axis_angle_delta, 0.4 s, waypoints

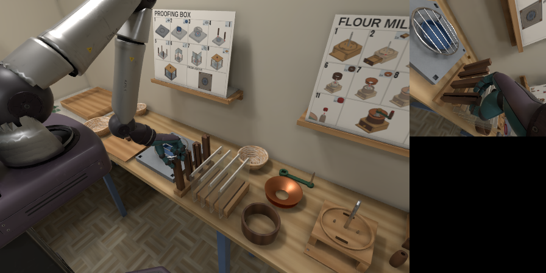R 377 -30 167, -1 -43 -90, 100 -1 0, 30, tips 15 25 125, 24 69 125, 6 70 125, -10 40 66, -21 39 60. Base. Camera -16 -493 702, 63 51 -59, 59 -80 -6

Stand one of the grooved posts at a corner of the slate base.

position: 0.0 0.0 -0.2; rotation: 0.43 -0.62 -0.66 0.8; gripper: 2.0; thumb: 0.0 0.6 0.0; index: 0.0 -0.4 0.0; middle: 0.0 -0.5 0.0; ring: 0.0 0.0 0.0; little: 0.0 0.1 -0.1
base: 0.0 0.0 0.0
